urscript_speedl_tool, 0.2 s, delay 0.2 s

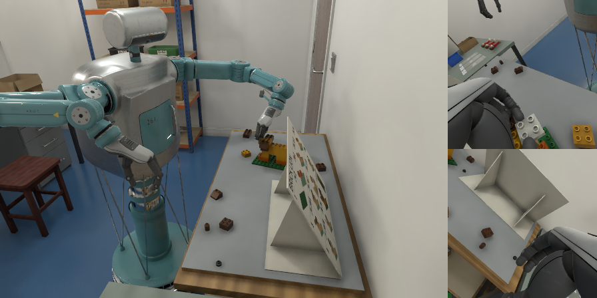R -226 434 647, 0 100 0, 98 0 -18, 43, tips 15 18 125, 21 76 125, 4 76 125. L 131 540 1107, -19 98 10, 46 -1 89, 18, tips 17 -21 107, 18 -63 108, 6 -45 63. Base. Camera 659, -2 47 88, 100 4 0

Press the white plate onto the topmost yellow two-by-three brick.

speedl(in_tool([0.000, 0.000, 0.000, 0.00, 0.00, 0.00]), a=5) # right
rq_move(140) # right
set_thumb([0.000, 0.000, 0.000]) # right
set_index([0.000, 0.000, 0.000]) # right
set_middle([0.000, 0.000, 0.000]) # right
speedl(in_tool([0.000, 0.000, -0.009, 0.00, 0.02, 0.00]), a=5) # left
rq_move(247) # left
set_thumb([-0.006, -0.001, -0.003]) # left
set_index([-0.005, -0.011, 0.007]) # left
set_middle([0.000, 0.000, -0.005]) # left
set_base([0.000, 0.000, 0.00])
